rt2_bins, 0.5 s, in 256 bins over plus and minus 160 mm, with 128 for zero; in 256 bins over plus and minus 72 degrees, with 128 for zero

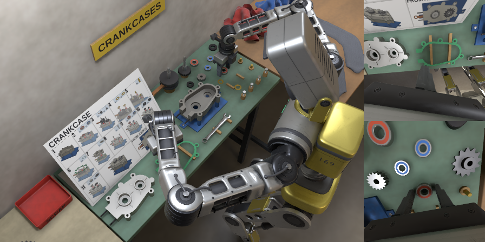R 446 -299 15, 0 0 -100, -19 -98 0, 52. L 408 246 132, -1 0 -100, -49 -87 0, 0. Base. Camera 40 769 1282, 28 -48 -83, -87 -50 0

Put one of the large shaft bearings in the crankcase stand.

0 128 128 130 128 128 128 185 128 128 128 128 128 128 255 128 128 128
